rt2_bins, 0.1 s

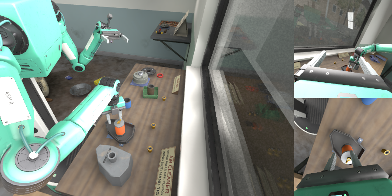R 407 -237 836, -1 0 -100, 96 28 -1, 46. L 449 105 1117, 44 -90 -7, -89 -44 14, 110. Camera 478 -768 1414, 13 75 -64, 99 -15 2

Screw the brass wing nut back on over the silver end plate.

0 131 128 128 128 129 129 149 128 128 128 128 128 128 0
